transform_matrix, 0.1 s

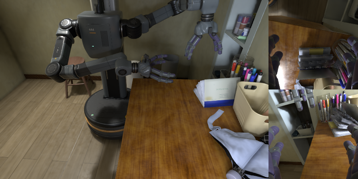R 363 453 114, -21 97 -10, 96 18 -21, 151, tips 22 -87 175, 22 87 175, -22 87 176, -22 -88 176. L 315 647 189, -2 11 -99, -18 98 11, 151, tips 22 88 176, 22 -87 176, -22 -87 176, -22 88 176. Camera 1204 346 571, -80 -9 -59, -9 100 -3
right matrix: 0.183 0.961 -0.208 0.363 0.137 0.185 0.973 0.453 0.973 -0.207 -0.098 0.114; gripper: 0.151; thumb: 0.022 -0.087 0.175; index: 0.022 0.087 0.175; middle: -0.022 0.087 0.176; ring: -0.022 -0.088 0.176
left matrix: -0.984 -0.180 -0.019 0.315 -0.181 0.978 0.109 0.647 -0.001 0.110 -0.994 0.189; gripper: 0.151; thumb: 0.022 0.088 0.176; index: 0.022 -0.087 0.176; middle: -0.022 -0.087 0.176; ring: -0.022 0.088 0.176

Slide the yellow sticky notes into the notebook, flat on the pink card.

done
